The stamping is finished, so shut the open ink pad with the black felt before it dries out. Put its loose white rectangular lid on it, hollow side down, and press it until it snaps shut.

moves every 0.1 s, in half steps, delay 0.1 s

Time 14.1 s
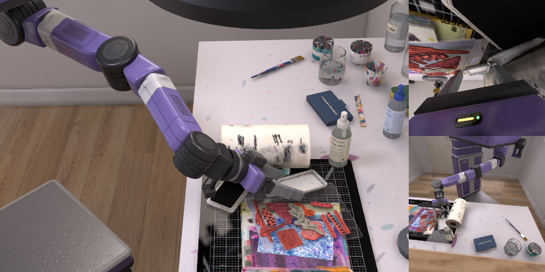C539 R539734489576560525459513590082e442681543

hold
hold
R499498503500500500497
hold
hold
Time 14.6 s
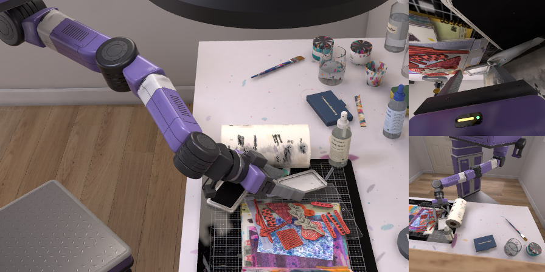C539 R539734489576560526459513590081e442681542

R500498500499500498497
hold
R498498501500500500497
hold
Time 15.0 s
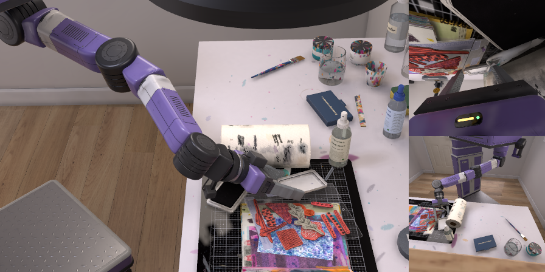C539 R539734489576559526459513590073e442681542

R498498501498500501497
hold
R498498501500500500497
hold
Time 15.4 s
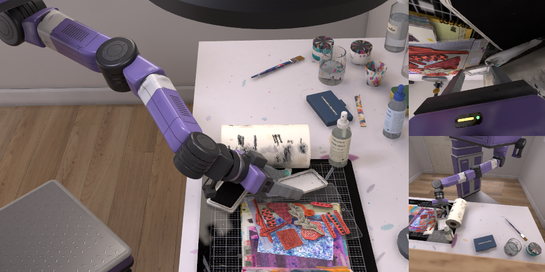C539 R539734489576560526459513590070e442681543

hold
R496494495499502498500
R489488485497506499500
R482468477498506501500
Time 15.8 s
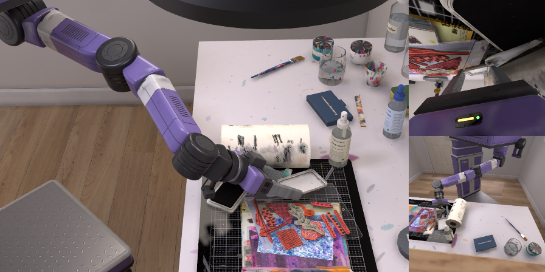C539 R539734488577559525461513591069e442681543

R476442473498506501500
R473416472497506503500e499442503
R479392485497502503500e494428502
R479378496496500506500e495428504
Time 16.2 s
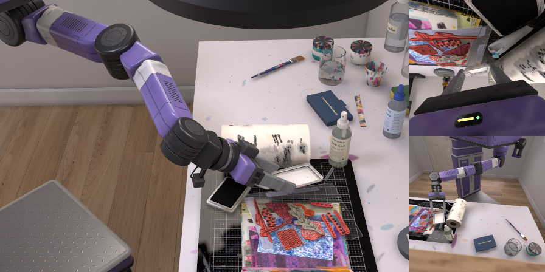C539 R534716482577561520464514592069e443669544

R476378505491498510500e500430515
R477398529482494520500e513432542
R478430561474488530500e534440581
R479462585468486537500e549454609
